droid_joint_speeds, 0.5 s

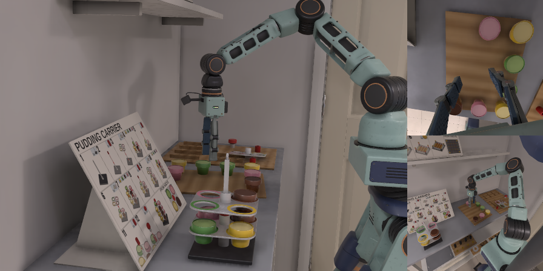R joints 45 49 56 98 -46 59 3, 541 -66 115, 0 0 -100, 40 -92 0, 67. Torso joints 406. Base. Camera 368 1407 474, 13 -97 -20, -99 -14 3

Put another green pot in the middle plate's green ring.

[0.11, 0.22, -0.12, -0.42, -0.02, 0.11, -0.41, 0.52, 0.001, 0.000, 0.000, 0.000]
